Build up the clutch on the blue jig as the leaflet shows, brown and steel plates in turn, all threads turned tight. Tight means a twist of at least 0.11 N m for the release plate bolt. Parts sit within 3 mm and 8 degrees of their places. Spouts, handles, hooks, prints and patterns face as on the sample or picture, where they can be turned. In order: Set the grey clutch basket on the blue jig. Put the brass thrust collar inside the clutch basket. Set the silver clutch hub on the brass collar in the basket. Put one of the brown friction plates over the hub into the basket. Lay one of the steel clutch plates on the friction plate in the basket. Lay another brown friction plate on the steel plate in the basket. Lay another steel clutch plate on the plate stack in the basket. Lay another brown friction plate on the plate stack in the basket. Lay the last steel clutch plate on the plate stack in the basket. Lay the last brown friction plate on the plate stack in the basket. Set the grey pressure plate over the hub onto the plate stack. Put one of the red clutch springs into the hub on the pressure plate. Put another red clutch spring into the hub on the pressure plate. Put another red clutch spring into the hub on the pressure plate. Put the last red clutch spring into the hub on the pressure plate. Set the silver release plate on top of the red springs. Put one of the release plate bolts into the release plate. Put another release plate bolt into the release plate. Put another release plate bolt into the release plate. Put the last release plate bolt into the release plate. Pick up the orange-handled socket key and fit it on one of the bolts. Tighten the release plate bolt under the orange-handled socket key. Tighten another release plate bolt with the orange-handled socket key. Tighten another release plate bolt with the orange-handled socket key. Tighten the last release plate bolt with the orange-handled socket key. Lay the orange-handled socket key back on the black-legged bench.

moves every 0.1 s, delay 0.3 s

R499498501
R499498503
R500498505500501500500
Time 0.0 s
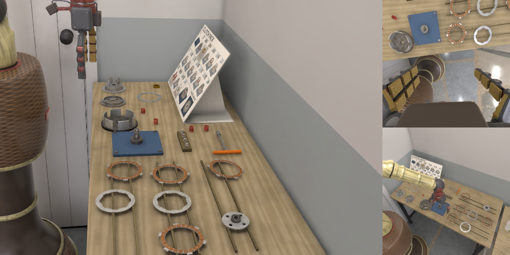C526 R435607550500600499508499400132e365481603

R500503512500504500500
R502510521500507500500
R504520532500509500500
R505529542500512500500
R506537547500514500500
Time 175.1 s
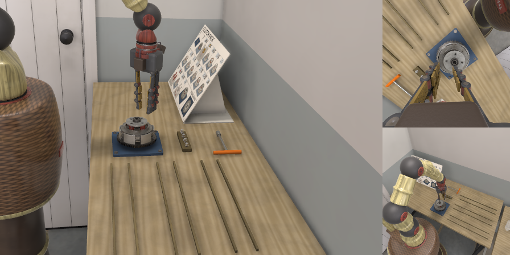C526 R480644580500600501407500537025e413496567

R544531492500475498500
R537526493500479498500
R526518495500485498500
R516511496500490498500
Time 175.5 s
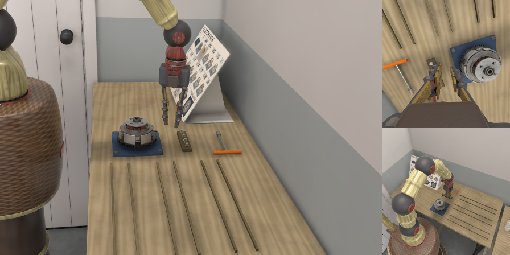C526 R501657576499600500400499499022e433509567

R507504498
Re501511499
R499499499
R500498499500500500500
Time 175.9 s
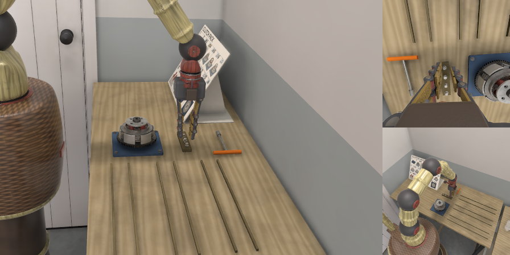C526 R510663575500600500401500483022e440515567

hold
hold
R499501499
R499503500500499500500
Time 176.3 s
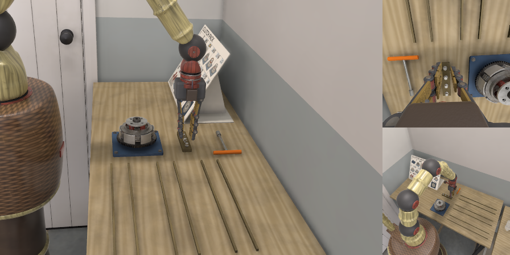C526 R510663575500600500401500483022e440516567

R500508500
R501511501500499500500
R501512500500499499500
R500511500
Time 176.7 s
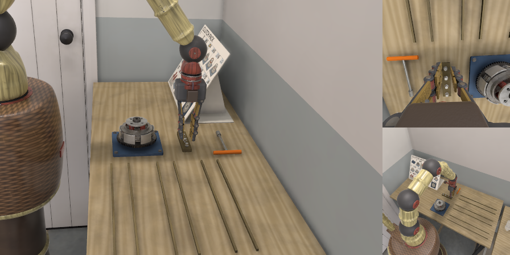C526 R510665575500600500402500482022e441517567

R499508499
R499504499
Re502509499
hold
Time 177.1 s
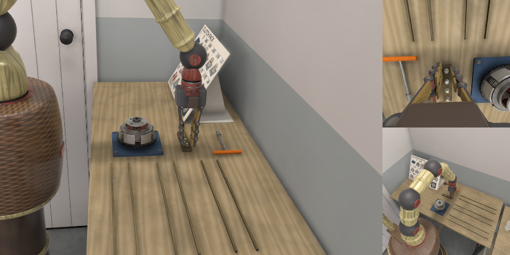C526 R510670575500600499402500482022e443520568

hold
R500498500500500500478
hold
R499499499
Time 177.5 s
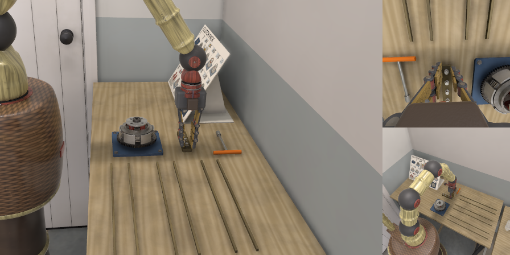C526 R510671575500600500402500482022e443521568

hold
hold
hold
hold
